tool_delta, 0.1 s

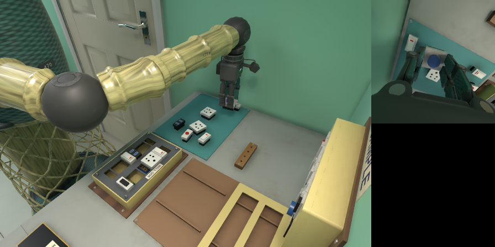R 139 453 679, 0 100 0, -46 0 -89, 43. Camera 1321, -2 64 77, 100 4 0

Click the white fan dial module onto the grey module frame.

R487530479500500488490
